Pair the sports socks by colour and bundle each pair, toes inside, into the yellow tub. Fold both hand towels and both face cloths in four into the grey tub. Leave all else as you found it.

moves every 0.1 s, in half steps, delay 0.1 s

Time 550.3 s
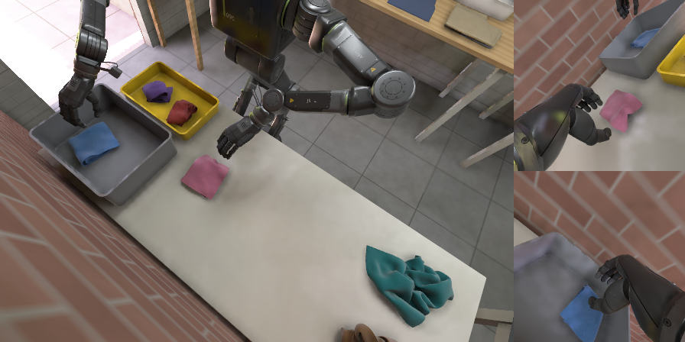C565 R377671372490598483450480416040t515520624i521574625m504575625r488574622l473577609e380625479 L491684358479597488583525550050t515485624i521421625m504420626r487421621l473418609e593614359

R575498505495500504500t500498500i500502500m500501500r500502500 L559488459
R596498503492500503500l500501500 L576486451
R594496503492500503500t500498500i500502500m500502500r500502500l500502500 L573486453
R588498502495500504500e507510474 L567488453
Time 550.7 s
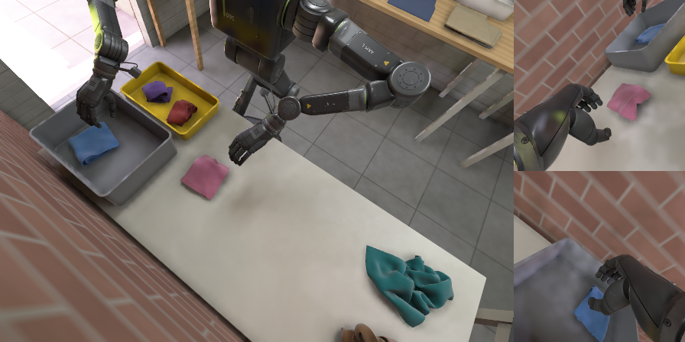C565 R391671372488597479450476417043t515518624i521576625m504576626r488576622l473578609e381627478 L503682350479597488583525550050t515485624i521421625m504420626r487421621l473418609e606615368

R584500500495500504500t500498500m500502500r500502500l500502500e508508468 L561488455
R582500497495500504500i500501500 L556488458
R582500497494500502500t500498500i500502500m500502500r500502500l500501500 L553492461
R579498497494500502500l500501500 L550492466
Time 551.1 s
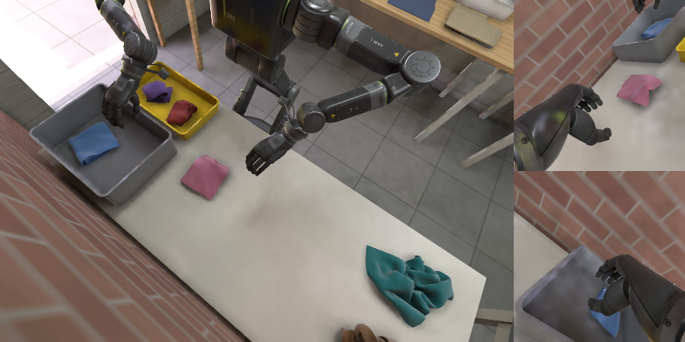C565 R409671372485596476451471418046t515516624i521577625m504578626r487578622l473580609e383630472 L516680341478597488583525550050t515485624i521421625m504420626r487421621l473418609e617617381

R579500497495500504500t500498500i500502500l500502500 L545492470
R575500495495500504500r500501500e523514449 L537494476
R572500492495500504500m500501500r500501500e525512447 L530496479
R573504489495498504500r500501500e531516445 L525496483
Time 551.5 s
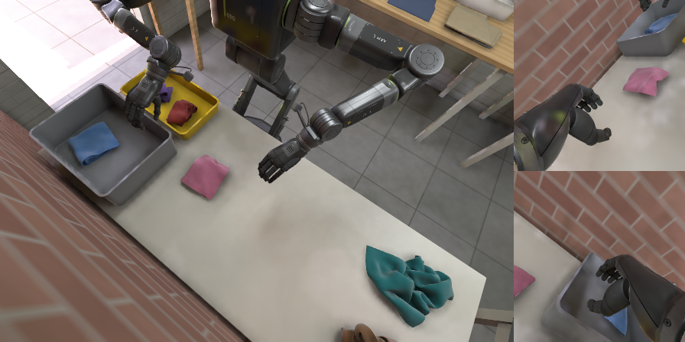C565 R425671371483594471452467419050t515514624i521579625m504579626r487579622l473582609e387634462 L525679335479597488583525550050t515485624i521421625m504420626r487421621l473418609e621617388

R574510488494500502500t500499500i500501500m500501500r500501500l500501500e537522443 L522498486
R576520486494500502500m500501500r500501500e544526443 L520498487502498499500
R579528484494500505500t500498500i500501500m500501500r500502500l500501500e550532441 L519498488502496499500
R579534481494500505500r500501500e557536443 L517498489500496497500
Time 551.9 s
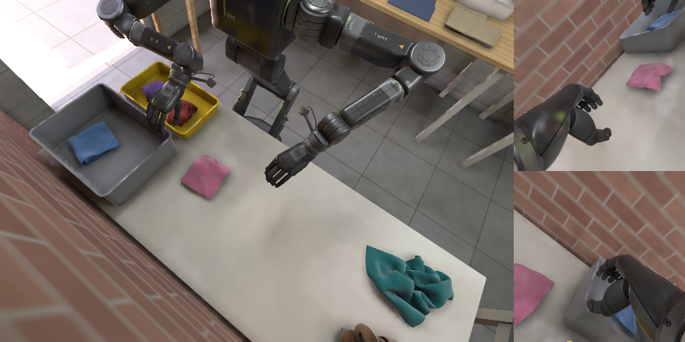C565 R441674368481593467453462420052t514514624i521580625m504580626r487580622l473583609e395638451 L530679332479597488583524551050t515485624i521421625m504420626r487421621l473418609e622617390

R579542481492500503500i500501500m500501500r500501500l500501500e562538446 L518500491500494497500
R578546482492500503500e564538452 L515498490500494497500
R573550483494500505500t501499500i500502500m500502500r500501500l500501500e565538457 L514498492502494496500
R568550483495500504500r500501500e566536464 L512496493502494496500
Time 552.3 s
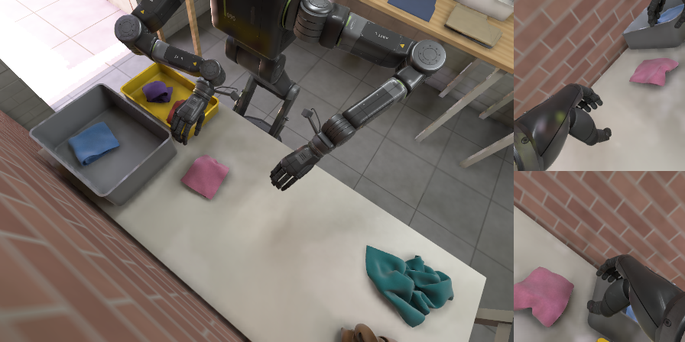C565 R458683364478590463454457423054t514512624i521581625m504581626r487582622l473584609e408646440 L534679329481597488581522554050t515485624i521421625m504420626r487421621l473418609e623617392

R563552483494500502500t500499500r500502500l500501500e563534471 L511498494
R554550485494498502500t500499500r500501500 L508498494502496499500
R546550487t500499500i500501500m500501500r500501500l500501500e554542491 L505498496502496499500
R534544488498500501500t500499500e548550506 L503496498
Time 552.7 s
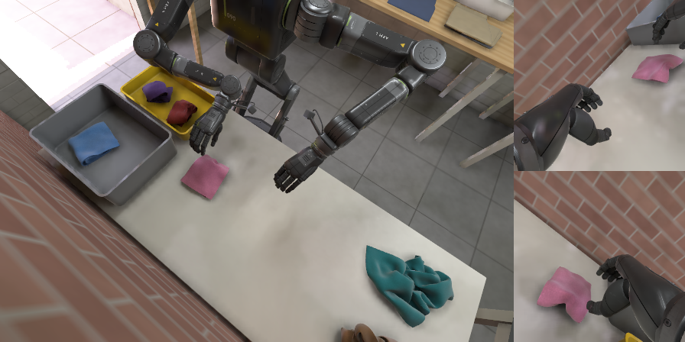C565 R471694361476588460455453424056t515511624i521582625m504582626r487583622l472585609e421653434 L537679328483598489580520557050t515485624i521421625m504420626r487421621l473418609e624617392

R524540491e541552514 L500498500499498498500
R515536493e532546518
R506534495e526542520
R503530495e524538521
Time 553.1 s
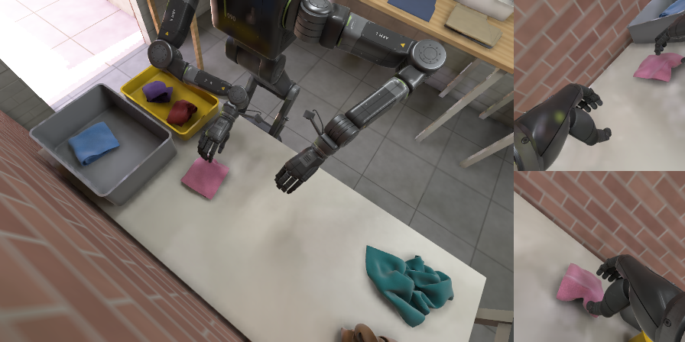C565 R476702359475588460455453424057t515511624i521583625m504583626r487583622l472586609e429663436 L537679327484598488579520558050t515485624i521421625m504420626r487421621l473418609e624617393

R503530495e524536521 L498498501
R503528495e524528517
R502528496e520522515
R498526497e517518512
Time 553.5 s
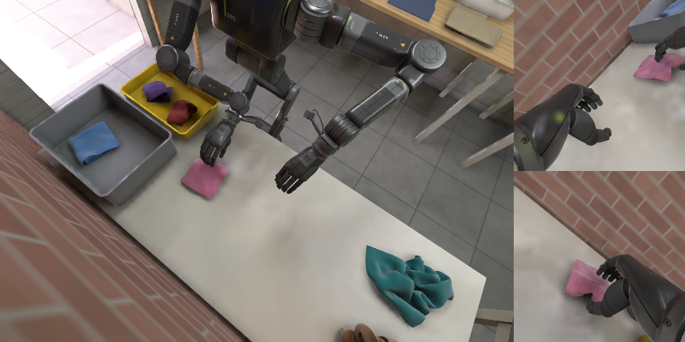C565 R477709358475588460455453424058t515511624i521583625m504583626r487583622l472586609e433670441 L537679327484598488579520558050t515485624i521421625m504420626r487421621l473418609e624617393

R496524495e514516512
R496516498
hold
hold
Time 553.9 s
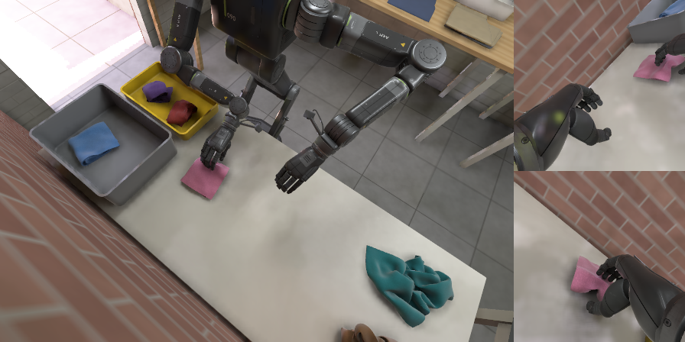C565 R477713357475588459455453424058t515511624i521583625m504583626r487583622l472586609e436673443 L537679327484598488579520558050t515485624i521421625m504420626r487421621l473418609e624617393

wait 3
R496498498 L496498501
L494498502
R496498498
hold
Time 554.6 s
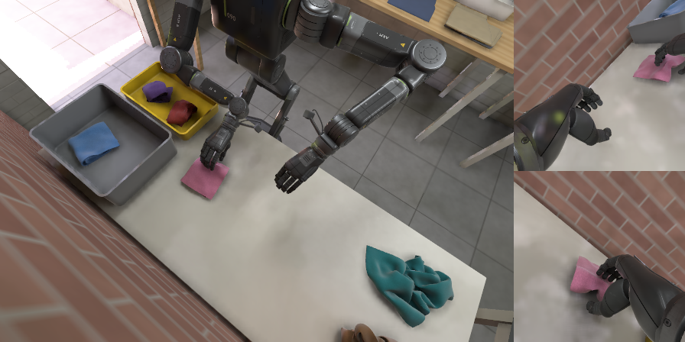C565 R476713357475588459455452424058t515511624i521583625m504583626r487583622l472586609e436673443 L537679327484598488579520558050t515485624i521421625m504420626r487421621l473418609e624617392

hold
hold
R498500497t500502500i500499500m500499500r500495500l500495500
R495500494t500510500i499495500m500497500r500494500l500494500e508508504
R494500492t500505500m500495500r500496500l500497500
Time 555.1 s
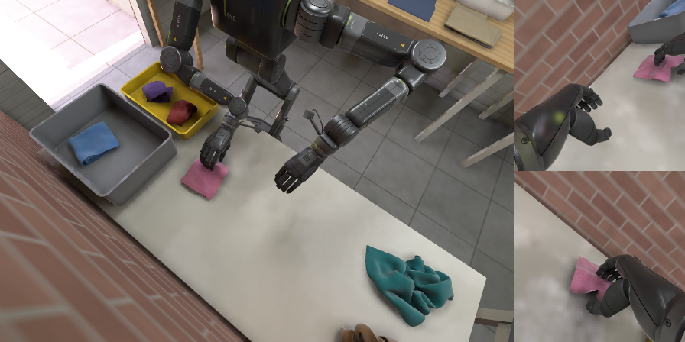C565 R476713356475588459455452424056t515512625i521583625m504583626r487581622l473583610e436673443 L537679328484598488579520558050t515485624i521421625m504420626r487421621l473418609e624617392

R493502495t500504500i500497500m500498500r500496500l500497500
R492502493t501514497i500491499m500494499r500495500l500495500
R492502493t500504500i500495500m500495500l500496500
R494500492t500502500i500495500m500495500r500496500l500496500
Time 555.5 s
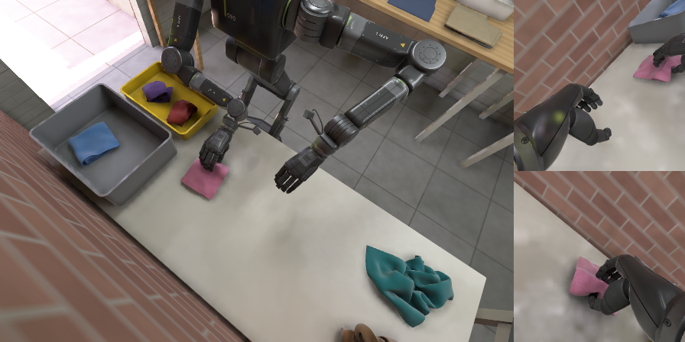C565 R475714355475588459455453424037t516524623i521574625m504577625r487575622l473577609e436674444 L537679328484598488579520558050t515485624i521421625m504420626r487421621l473418609e624617393

R494500492t499500501i500496500m500495500r500495500l500496500
R494500492i500496500m500495500
R492500493t500503500i500496500m500495500r500495500l500496500
R492500493t500504500i500496500m500495500l500496500
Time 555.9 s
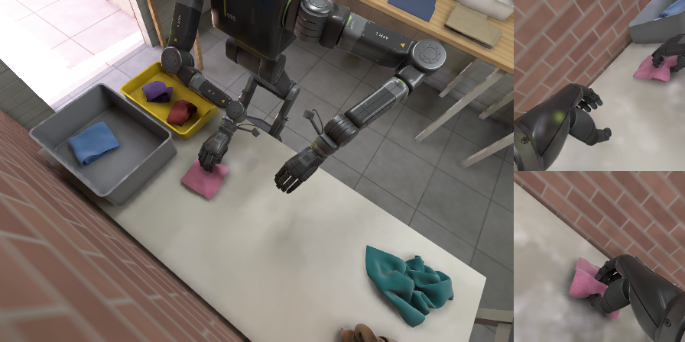C565 R474714353475588459455453424031t515524624i521569625m504571625r487569622l473573609e437674443 L537679328484598488579520558050t515485624i521421625m504420626r487421621l473418609e624617393

R492502493t501507498m500498499r500496500l500494500
R494500492t502520494i500490497m500495498r500496500l500495500
R494500492t503531488i500484495m501492497r500496500l500496500
Rt503527489i499485495m501492498
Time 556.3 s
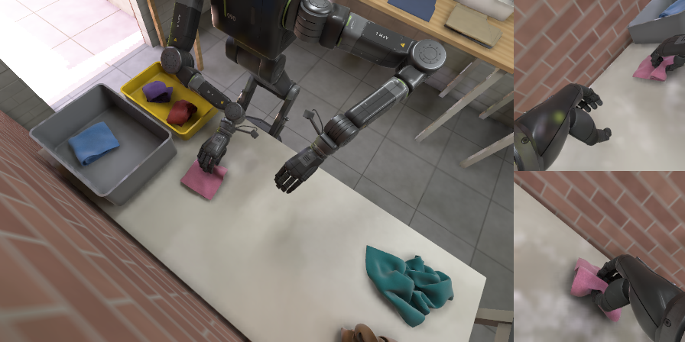C565 R473714351475588459455452424012t516537621i521562624m504566624r487564622l473567609e437673443 L537679328484598488579520558050t515485624i521421625m504420626r487421621l473418609e624617393

Rm500493498r500498500l500497500
Ri499486496r500498500l500497500
Rt503522490i500485495m500492498r500497500l500497500
Rt503523489i500484495r500497500l500497500
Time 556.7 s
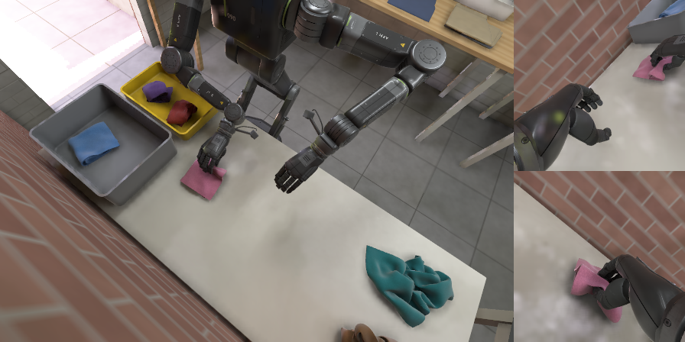C565 R473714351475588459455452424007t516540621i520562624m504563624r487561622l473563609e437673443 L537679328484598488579520558050t515485624i521421625m504420626r487421621l473418609e624617393

Rt503524489i500483495m501491498r500497500
R498498501t503524488i499483494r500497500l500498500
Rt503525488i499482494m500491497r500496500l500498500
R498496501t503526487i499482493m500490496l500498500
R498496501l500498500
Rt503527487r500497499
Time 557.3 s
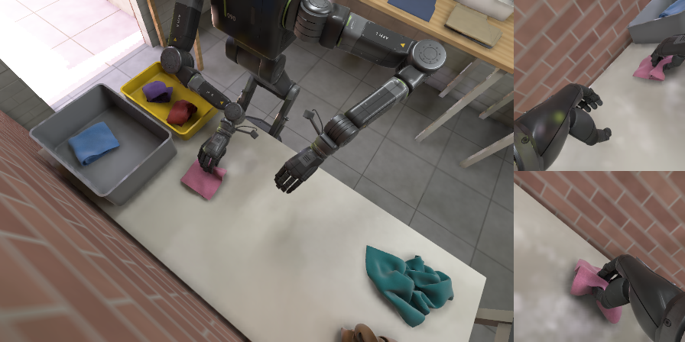C565 R473714351475588459455452424006t516540622i521561625m504561625r487558622l473559609e437673443 L537679328484598488579520558050t515485624i521421625m504420626r487421621l473418609e624617393

Ri499481493
Rl500499500
hold
Rt503527486m501490496r501497499
Rl500499500
Ri500480492
Rm500490496
R497492500
R498478497502500499500t504528486
R496466495503500498500m501490496
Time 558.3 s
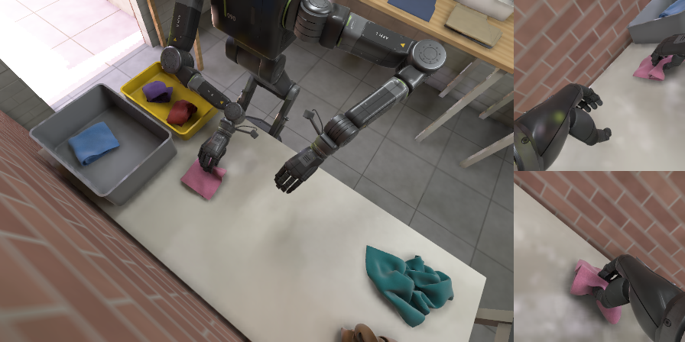C565 R473713351475588459455452424006t516540622i519561625m503561625r488557622l473556609e436673443 L537679328484598488579520558050t515485624i521421625m504420626r487421621l473418609e624617393

R495460494505500496500
R494458492505500496500e490480485
R493454491506500495500e491476482
R490450490506500495500r500498500e491478482
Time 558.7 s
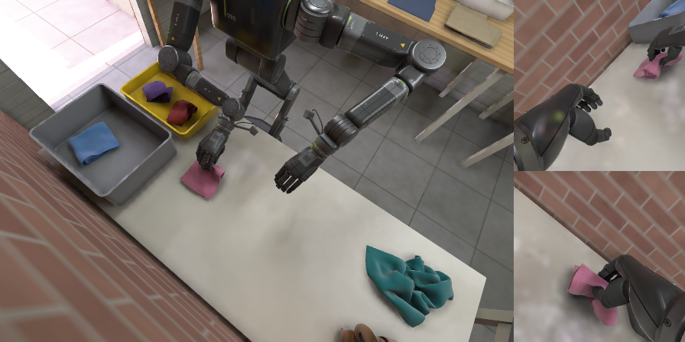C565 R472706349477590462454455423006t516540622i519561625m504560625r488556622l473556609e435670441 L537679328484598488579520558050t515485624i521421625m504420626r487421621l473418609e624617393

R490450490506500495500e490474477
R487444490509500495500e481456469
R484436490511500494500e472436461
R476424489509500493500m501490496e461418460
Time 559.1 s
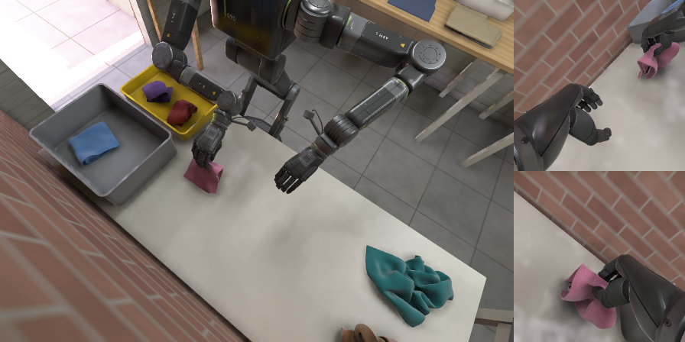C565 R471696347480592467453461421006t516539623i519561625m504560625r487556622l473556609e431664436 L537679328484598488579520558050t515485624i521421625m504420626r487421621l473418609e624617393

R467416490511500491500e455402462
R461410492512500493500l500499500e451388467
R458406495514500492500t503529485e457396478
R453412499514502492500e465424492
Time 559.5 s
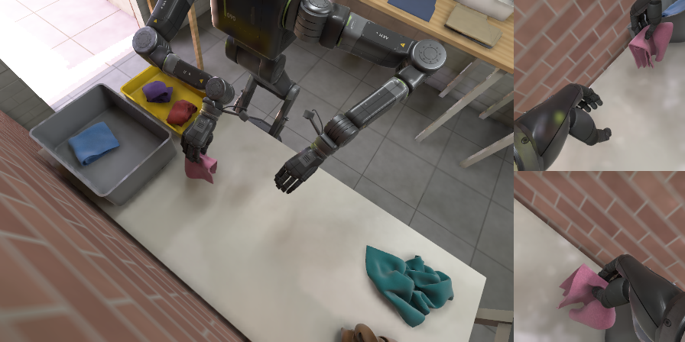C565 R465679345485595474452469418006t516539623i519560625m504560625r487555622l473556609e422645429 L537679327484598488579520558050t515485624i521421625m504420626r487421621l473418609e624617392

R452420500514500492500e473448501
R449436500514500492500e474460505
R448452502512500493500t503530485r500498499
R447470506511500494500
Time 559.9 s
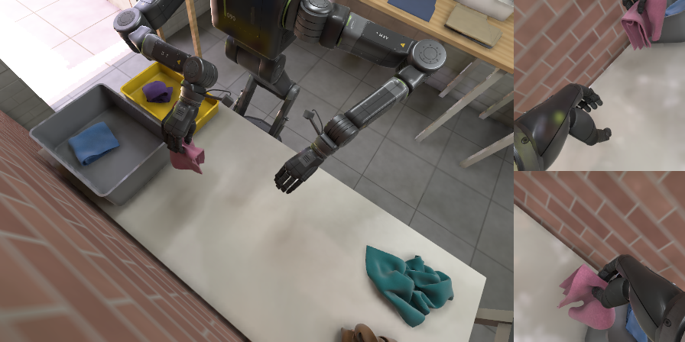C565 R455663345490598483450480416006t516539623i519560625m505559625r487555622l473555609e415632428 L537679327484598488579520558050t515485624i521421625m504420626r487421621l473418609e624617392

R443482512509500493500i501481493m500490496
R435492518509500493500r500499500
R426496525511500494500
R419496530509500495500t503532484i498481492l500499500
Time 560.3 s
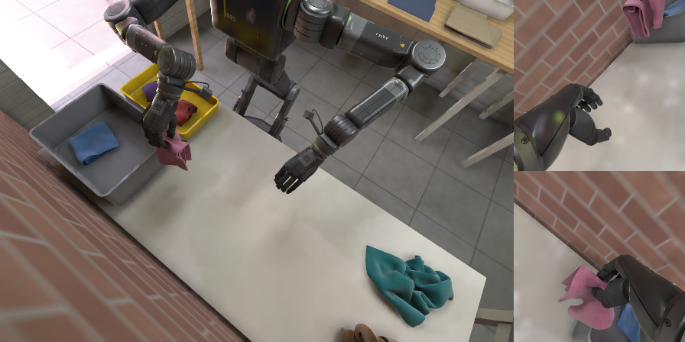C565 R444659347495599491449489414006t517538623i522559625m504559625r487554622l473555609e408630433 L537679327484598488579520558050t515485624i521421625m504420626r487421621l473418609e624617393

R415496534508500494500r500498500
R414496537508500494500
R413496538509500495500
R417496537509502495500
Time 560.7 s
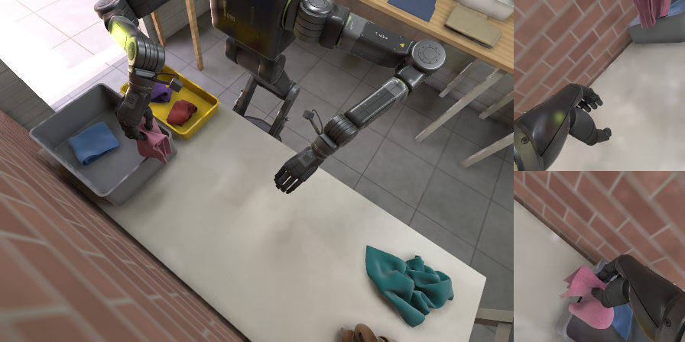C565 R427659353498600497449496414006t516538624i520559625m504558625r487553622l473555609e399630442 L537679327484598488579520558050t515485624i521421625m504420626r487421621l473418609e624617393

R425498534506502495500
R437498529506500495500
R449498525508500497500
R460502521508500497500
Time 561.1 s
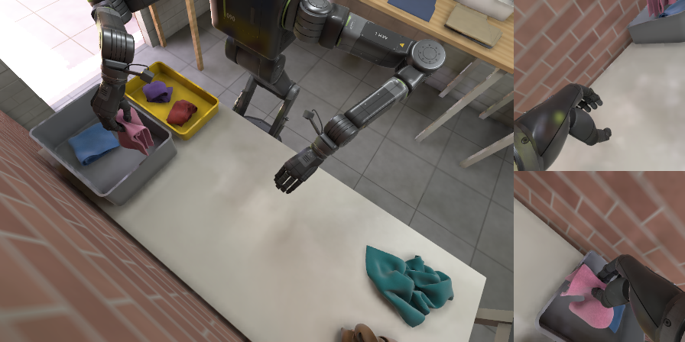C565 R411659359501600502449502414006t516538624i520559625m504558625r487553622l473555609e392630451 L537679327484598488579520558050t515485624i521421625m504420626r487421621l473418609e624617393

R470508516506500498500
R476522514505500496500
R479534512505500496500
R480548510505498496500
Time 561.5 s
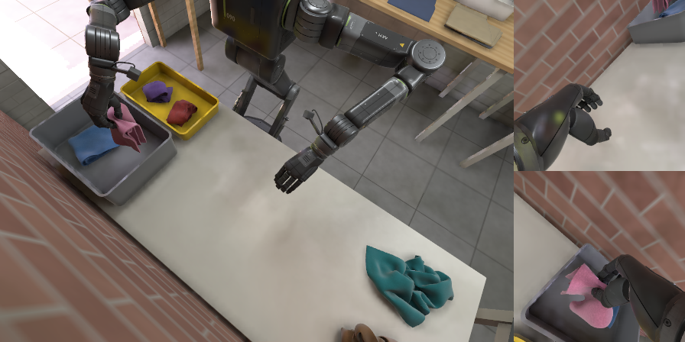C565 R404661363503600506449507414006t516538624i520558625m504558625r487553622l473555609e391630454 L537679327484598488579520558050t515485624i521421625m504420626r487421621l473418609e624617393

R483556508
R488564507503498498500
R492568506503498498500e503524508
R495554504
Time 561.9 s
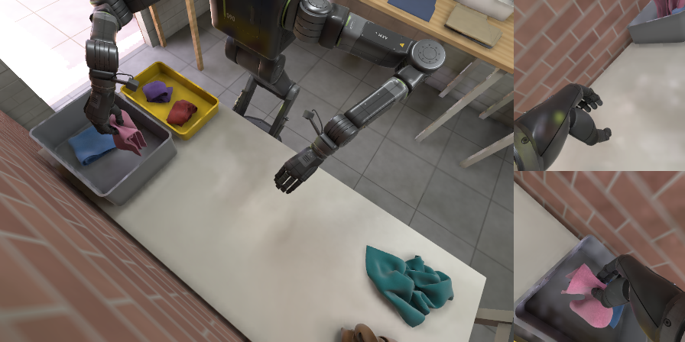C565 R401672364505599509451511414006t516537624i520558625m504558624r487553622l473555609e390636457 L537679327484598488579520558050t515485624i521421625m504420626r487421621l473418609e624617393

R497526502502500499500
hold
R500498503
R500498503
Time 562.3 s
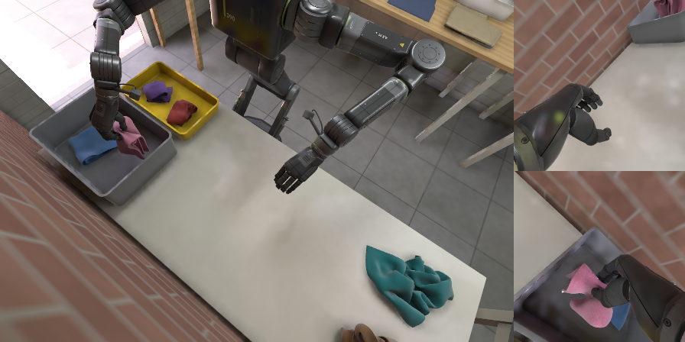C565 R400680364506599511451512414006t516537624i520558625m504558624r487553622l473555609e391638457 L537679327484598488579520558050t515485624i521421625m504420626r487421621l473418609e624617393

hold
hold
R500498503
hold
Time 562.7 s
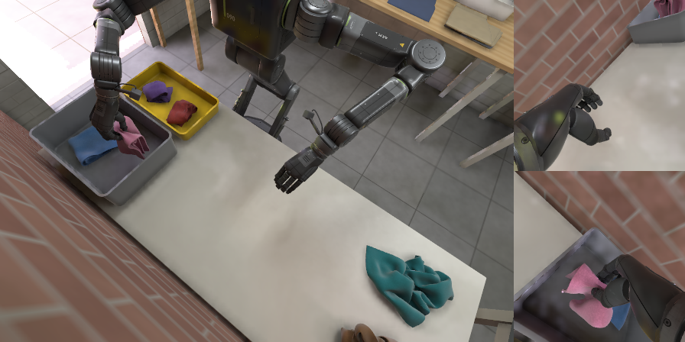C565 R400680364506599511451512414006t516537624i520558625m504558624r487553622l473555609e391638457 L537679327484598488579520558050t515485624i521421625m504420626r487421621l473418609e624617393

hold
hold
hold
hold
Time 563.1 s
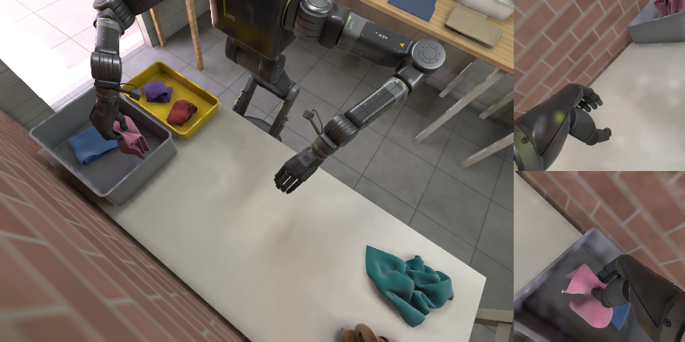C565 R400680364506599511451512414006t516537624i520558625m504558624r487553622l473555609e391638458 L537679327484598488579520558050t515485624i521421625m504420626r487421621l473418609e624617393

hold
hold
hold
hold
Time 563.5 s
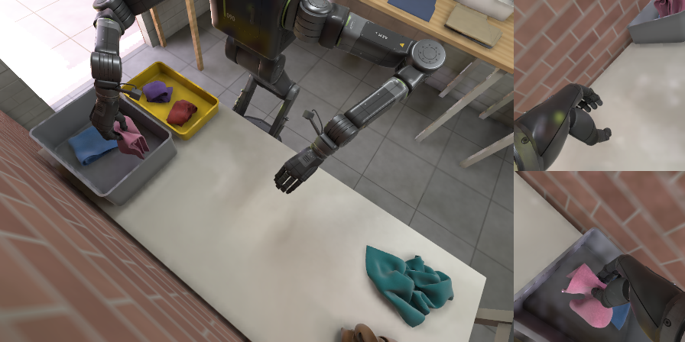C565 R400680364506599511451512414006t516537624i520558625m504558624r487553622l473555609e391638458 L537679327484598488579520558050t515485624i521421625m504420626r487421621l473418609e624617393

hold
hold
hold
R509502511507488505500
R518506519511476511500
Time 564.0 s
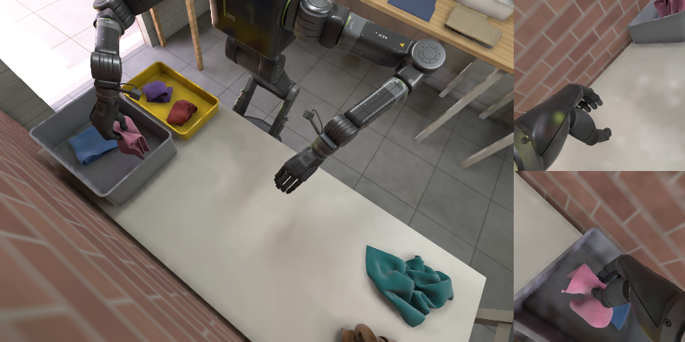C565 R400680364506599511451512414006t516537624i520558625m504558624r487553622l473555609e391638458 L537679327484598488579520558050t515485624i521421625m504420626r487421621l473418609e624617393

R522510521514472515500
R518512519513474513500
R514514515511476511500
R510516513510480510500i500481492
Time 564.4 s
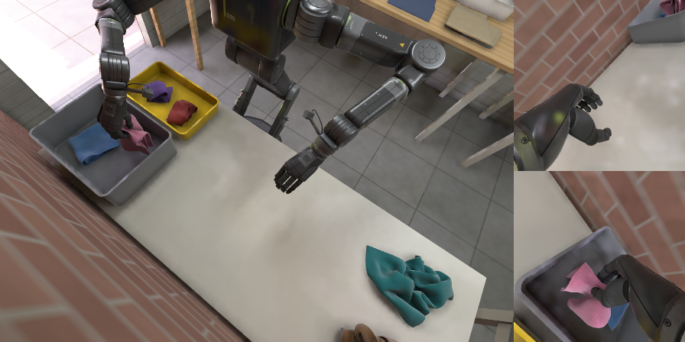C565 R404682368494598519466516407005t517538624i520558625m504558624r487553622l473555609e391637457 L537679327484598488579520558050t515485624i521421625m504420626r487421621l473418609e624617393

R509516508508484507500
R505516506507488505500
R501518502507492502500
R498522497507496502500
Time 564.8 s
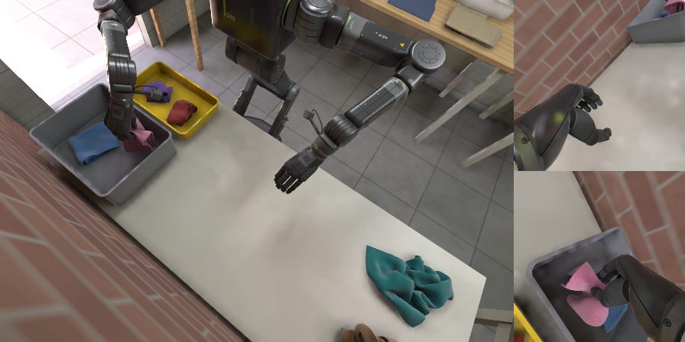C565 R405686370486596523476519405005t518538624i521558625m504557624r487553622l473555609e391638457 L537679327484598488579520558050t515485624i521421625m504420626r487421621l473418609e624617393

R495526494506498501500
R492526493506498501500
R491526492504498499500
R490524490504498499500
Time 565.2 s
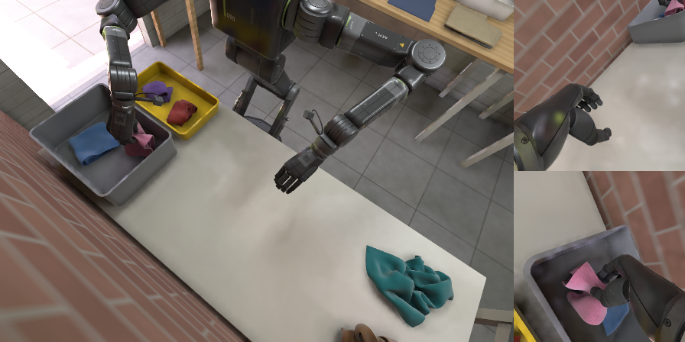C565 R405691369484595527478523405005t519538624i521558625m504557624r487552622l473555609e393639454 L537679327484598488579520558050t515485624i521421625m504420626r487421621l473418609e624617393

R489520489
R487516487502502499500
R485514484
R482512481500504497500
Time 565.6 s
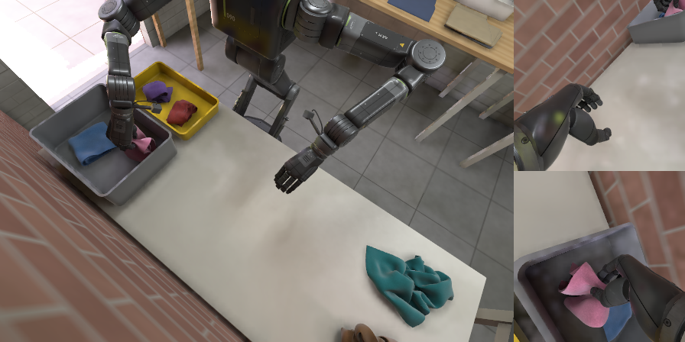C565 R403695366485594529479526406005t519538624i521558625m504557624r487552622l473555609e395641452 L537679327484598488579520558050t515485624i521421625m504420626r487421621l473418609e624617393

R481510479502504496500
R480512478501506494500
R479510476499506496500
R480512478499506496500
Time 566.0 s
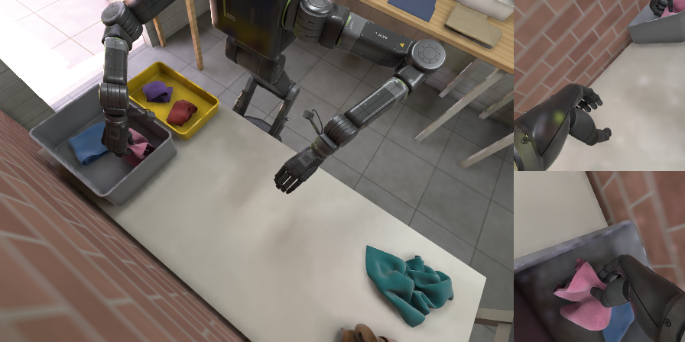C565 R399698362488595530477527407005t519538624i521558625m504557624r487552622l473555609e398641448 L537679327484598488579520558050t515485624i521421625m504420626r487421621l473418609e624617393

R481510479499506496500
R481512482499508496500
R482512481499508496500
R484512482498508497500
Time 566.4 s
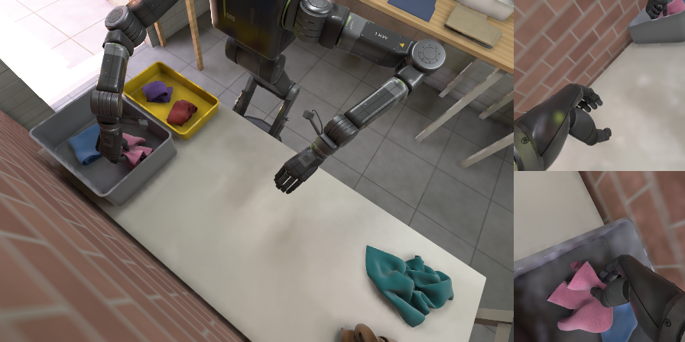C565 R395701357493595531473528408005t518537624i521558625m504557624r487552622l473555609e402641443 L537679327484598488579520558050t515485624i521421625m504420626r487421621l473418609e624617393

R485512484495508497500
R485514487495508497500
R485514487495508497500
R487512487495510497500
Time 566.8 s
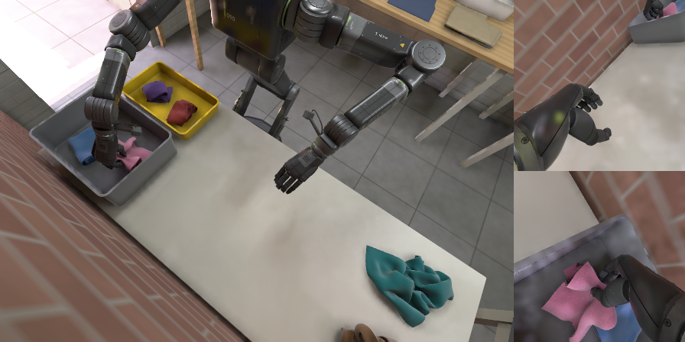C565 R392704353497596529469526409005t518537624i521558625m504557624r487552622l473555609e406642439 L537679327484598488579520558050t515485624i521421625m504420626r487421621l473418609e624617393

R487514487493510498500
R486514488493510498500
R487514490492512496500
R488512491490512497500
